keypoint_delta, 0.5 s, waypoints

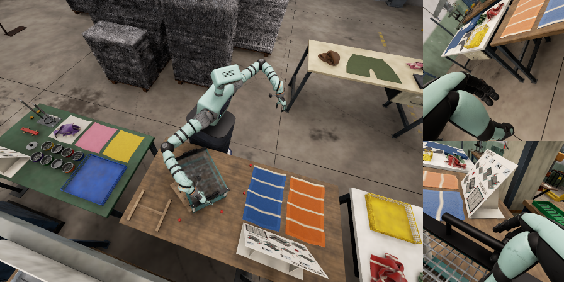R 2 1143 277, 43 88 22, 51 -4 -86, 59, tips 3 -11 102, 18 88 105, 4 35 94. L 601 1074 1000, 0 100 0, -69 0 73, 40, tips 13 -13 105, 18 -66 105, 4 -65 105. Base. Camera 2125, 2 85 53, 100 -2 0

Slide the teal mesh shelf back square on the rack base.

R507498489499501503503501495t500500500i500502499m500499500 L500500500497500503503500497t500501500i500500500m500500500 B500500500
